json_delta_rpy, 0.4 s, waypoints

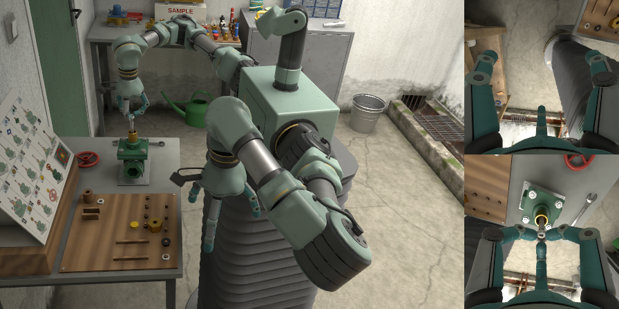R 396 -373 233, 0 0 -100, -36 -93 0, 16, tips 0 -16 132, 14 8 132, -14 7 132. L 278 298 366, 0 0 -100, 50 -87 0, 142, tips 0 82 147, 71 -41 147, -71 -41 147. Base. Camera 487 890 967, -29 -77 -57, -95 29 9

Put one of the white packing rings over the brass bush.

{"right": {"position": {"x": -0.4, "y": -0.2, "z": -11.5}, "grip": 0.01, "thumb": {"thumb_x": 0.0, "thumb_y": 6.1, "thumb_z": -4.0}, "index": {"index_x": -7.9, "index_y": -4.9, "index_z": -5.9}, "middle": {"middle_x": 6.1, "middle_y": -5.8, "middle_z": -5.0}}, "left": {"position": {"x": -0.2, "y": -0.1, "z": 0.1}}, "base": {"forward": 0.1, "left": 0.0, "turn_left": 0.0}}
